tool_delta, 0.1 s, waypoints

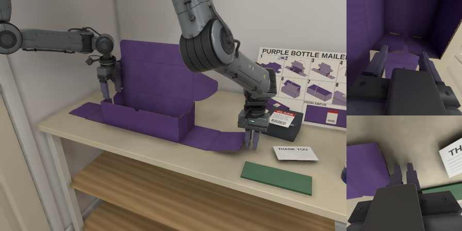R 259 545 780, 3 100 -2, 89 -3 -46, 14. L -277 449 1062, 0 100 1, -49 0 -87, 68. Base. Camera 567, -2 47 88, 100 3 0

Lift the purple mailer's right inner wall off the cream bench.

R498502506500500500500 L500505508499500500501 B500500500
